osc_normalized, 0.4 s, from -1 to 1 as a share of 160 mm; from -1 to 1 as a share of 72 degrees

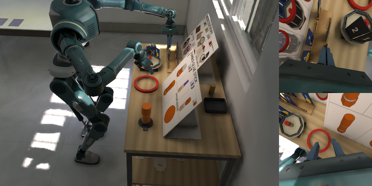R 455 -181 160, 38 28 -88, 61 -79 1, 43. L 587 203 79, -1 -49 -87, -100 1 1, 2. Base. Camera 443 -1404 1087, -2 74 -67, 100 4 2

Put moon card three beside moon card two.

[0.000, 0.000, 0.000, 0.000, 0.000, 0.000, 0.22, -0.100, -0.293, 0.221, 0.000, 0.000, 0.000, 1.00, 0.000, 0.000, 0.000]
